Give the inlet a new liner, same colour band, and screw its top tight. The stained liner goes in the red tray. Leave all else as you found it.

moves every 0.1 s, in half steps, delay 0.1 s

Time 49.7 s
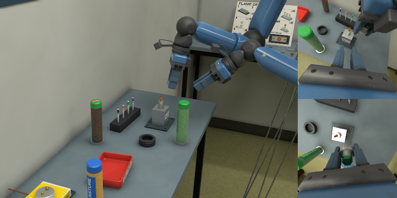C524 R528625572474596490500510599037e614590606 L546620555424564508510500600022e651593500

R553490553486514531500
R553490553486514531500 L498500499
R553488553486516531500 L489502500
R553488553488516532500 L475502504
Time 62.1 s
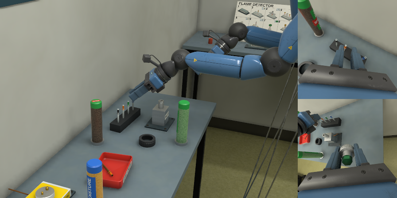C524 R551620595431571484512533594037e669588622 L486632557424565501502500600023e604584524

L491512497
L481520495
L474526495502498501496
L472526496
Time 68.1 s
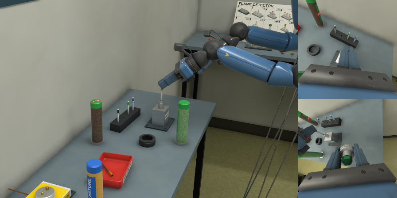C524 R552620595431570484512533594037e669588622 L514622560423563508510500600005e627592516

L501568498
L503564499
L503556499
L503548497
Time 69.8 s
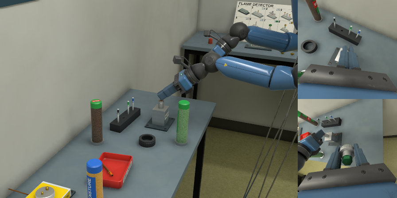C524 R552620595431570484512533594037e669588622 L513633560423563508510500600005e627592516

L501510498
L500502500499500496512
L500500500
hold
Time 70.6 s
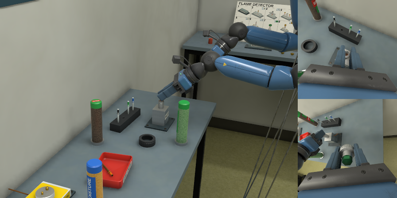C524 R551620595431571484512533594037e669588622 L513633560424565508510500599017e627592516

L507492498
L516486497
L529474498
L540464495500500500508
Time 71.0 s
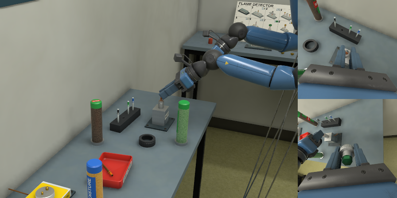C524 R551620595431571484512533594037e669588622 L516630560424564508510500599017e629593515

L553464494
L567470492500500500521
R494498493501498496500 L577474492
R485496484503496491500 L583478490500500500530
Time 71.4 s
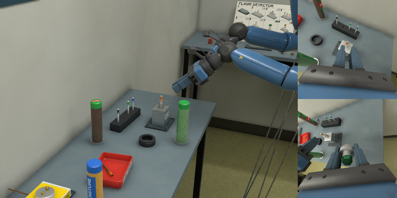C524 R551620595432571484512533594037e669588622 L529623558424564508510500599024e638594510

R472494471508492484500 L576484491
R459494460510488478500 L562488493500500500505
R451494452512488473500 L543492494
R448492449513486471500 L525496496
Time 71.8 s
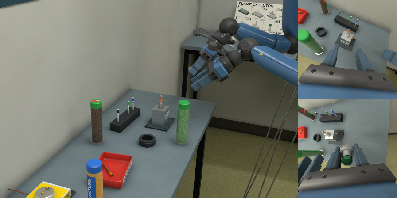C524 R542619586445582485509524597037e647593618 L546619556424564508511500599050e650593501

R448494449513486471500
R448500449513486471500 L502500501
R450504450513486471500
R450508450511486470500
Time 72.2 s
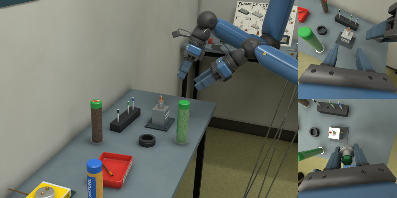C524 R531619575467594489502512599037e620592608 L547619556424564508510500599050e651593500

R450512450511486470500
R452514450512486473500
R455516456512486474500
R459516461511488476500
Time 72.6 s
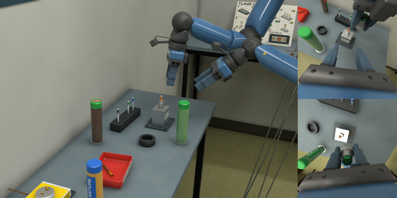C524 R520622564490599496493503600037e597582598 L547619556424564508510500599050e651593500

R472512471507490481500
R485506482504494489500
R494502493
hold
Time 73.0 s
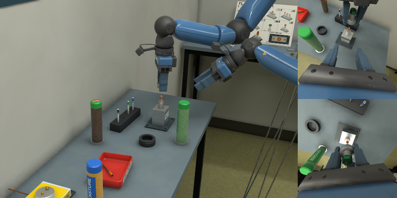C524 R515624559500600500488500599037e587575592 L547619556424564508511500599050e651593500

hold
hold
R500508500
R500520500
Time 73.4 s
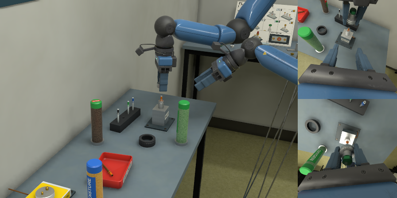C524 R515625560500600500488500599037e588575592 L547618556424564508511500599050e651593500

R500536500
R500546500
R500544500
R500536500
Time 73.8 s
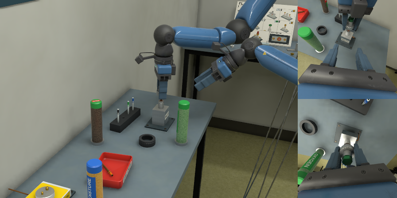C524 R515634559500600500488500599037e588575593 L547619556424564508511500599050e651593500

R500528500
R500518500
R500512500
R502510501
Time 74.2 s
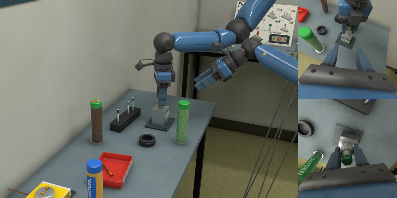C524 R515639559500600500488500599037e588575593 L547619556424564508511500599050e651593500

hold
hold
hold
R500504500500546500500
R500504500500590500500
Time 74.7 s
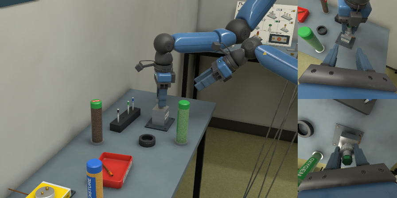C524 R515640559500600500493500600037e588575593 L547619556424564508511500599050e651593500

R500504500500604500500
R499504502500606500500
R499504502500606500500
R501504503500606500500
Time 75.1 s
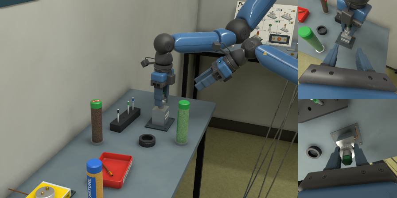C524 R515640559500600500566500575037e588575593 L547619556424564508511500599050e651593500

R501504503500606500500
R501504503500606500500
R501504503500606500500
R501504503500606500500
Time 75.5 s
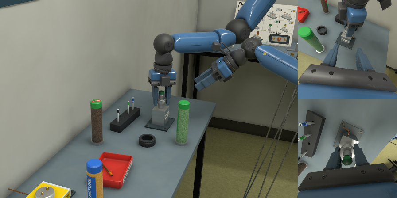C524 R515640559500600500600500504037e588575592 L547619556424564508511500599050e651593500

R501504503500606500500
R501504503500606500500
R501504503500606500500
R503504503500608500500
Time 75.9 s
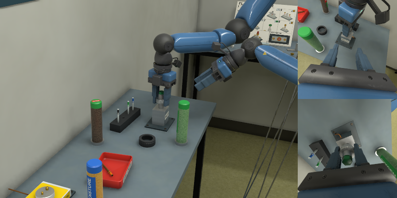C524 R515640559500600500579500438037e587575592 L547619556424564508511500599050e651593500

R504504501500608500500
R504504501500606500500
R504504501500604500500
R504504501500606500500
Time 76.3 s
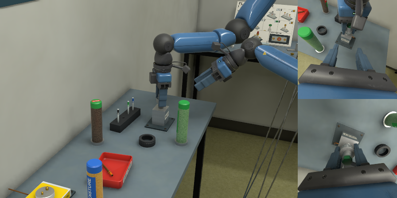C524 R515640559500600500499500400037e588575592 L547619556424564508511500599050e651593500

R504504501500606500500
R504504501500606500500
R502504501500606500500
R502504501500608500500
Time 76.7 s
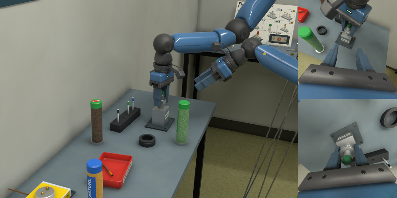C524 R515640560500600500435500424037e588575593 L547619556424564508511500599050e651593500

R502504501500608500500
R503504499500606500500
R503504499500606500500
R503504499500606500500
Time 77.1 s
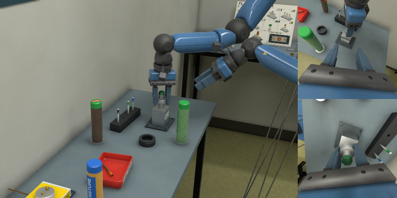C524 R515640560500600500400500506037e588575593 L547618556424564508511500599050e651593500

R502504501500606500500
R502504501500598500511
R500504500500562500500
hold
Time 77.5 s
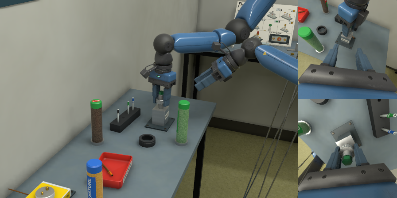C524 R515640560500600500430500571037e588575593 L547618556424564508511500599050e651593500

hold
hold
hold
R503498499500492500500
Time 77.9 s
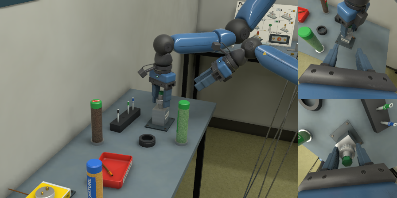C524 R515641560500600500433500574048e588575593 L547619556424564508511500599050e651593500

R502498501500454500500
R500498500500414500500
R500498500500396500500
R500498500500392500500
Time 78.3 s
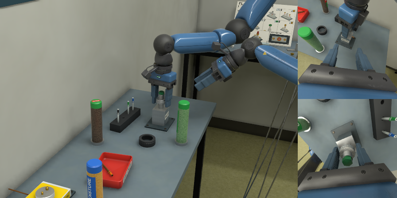C524 R515640560500600500407500537048e588575592 L547618556424564508511500599050e651593500

R500500500500392500500
R500500500500390500500
R500498500500390500500
R502498501500392500500
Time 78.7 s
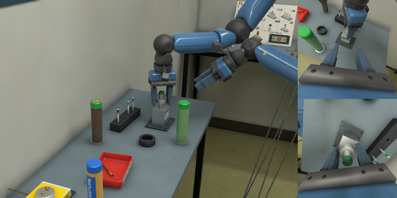C524 R515640560500600500411500455048e588575592 L547619556424564508511500599050e651593500

R502498501500392500500
R500498500500392500500
R500500500500392500500
R500500500500392500500
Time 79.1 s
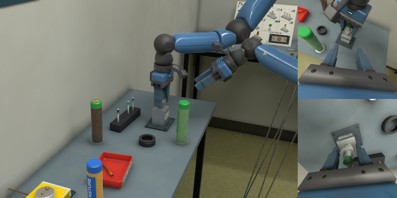C524 R515640560500600500473500404048e588576593 L547619556424564508511500599050e651593500

R500500500500392500500
R500498500500392500500
R500498500500392500500
R500500500500392500500
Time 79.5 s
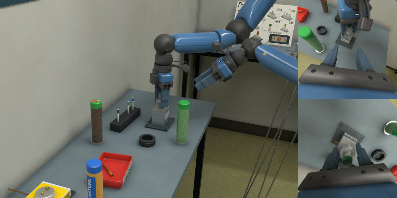C524 R515640560500600500553500415048e588576593 L547619556424564508511500599050e651593500

R500500500500392500500
R500500500500392500500
R500500500500390500500
R500500500502392501500
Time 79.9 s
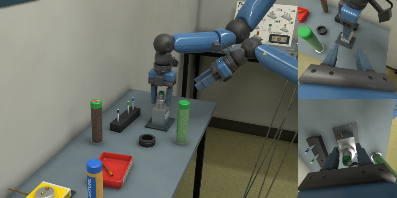C524 R515640560500600500599500483048e588575593 L547619556424564508511500599050e651593500

R500498500502392501500
R500498500500392500500
R500500500500392500500
R502500501500398500500
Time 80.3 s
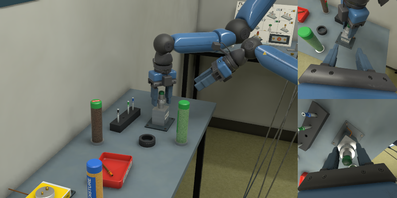C524 R515640560500600500579500562048e588575592 L547619556424564508511500599050e651593500

R502500501500438500500
R500500500500480500500
hold
R500498500500500500460
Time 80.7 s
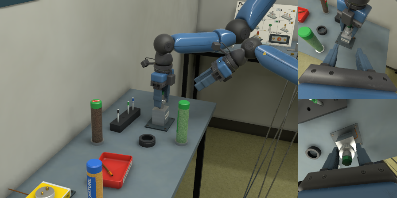C524 R515640560500600500550500587048e588575593 L547619556424564508511500599050e651593500

R500498500500500500460
R500500500500500500460
hold
R502500501500500500462
hold
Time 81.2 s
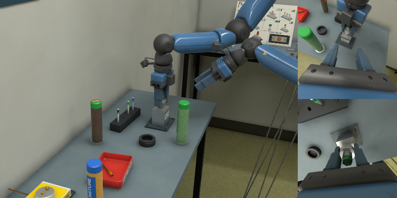C524 R515640559500600500550500587037e588575593 L547619556424564508511500599050e651593500

R502500501500508500500
R502500501500546500500
R502500501500588500500
R502500501500606500500
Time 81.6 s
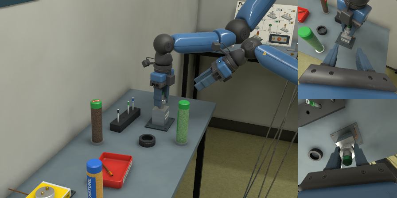C524 R515640559500600500570500572037e588575593 L547619556424564508511500599050e651593500

R502500501500608500500
R502500501500608500500
R502500501500608500500
R502500501500608500500
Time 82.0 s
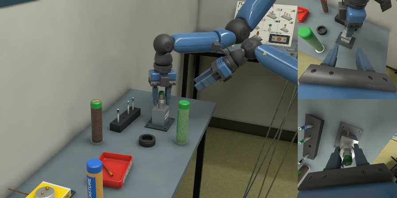C524 R515640559500600500600500497037e588575592 L547619556424564508511500599050e651593500

R502500501500610500500
R502500501500608500500
R502500501500608500500
R502500501500610500500
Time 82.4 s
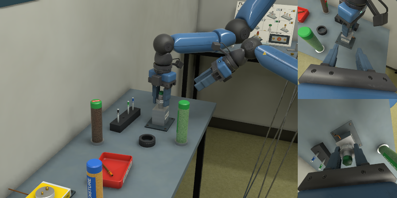C524 R515640559500600500565500424037e588575593 L547619556424564508511500599050e651593500

R502500501500608500500
R502500501500608500500
R502500501500608500500
R502500501500608500500
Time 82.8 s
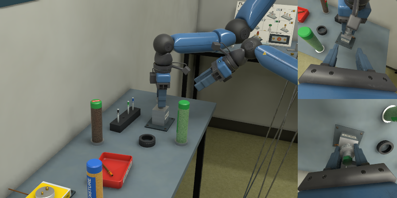C524 R515640559500600500497500400037e588575593 L547619556424564508511500599050e651593500

R502500501500608500500
R502500501500608500500
R502500501500610500500
R502500501500610500500
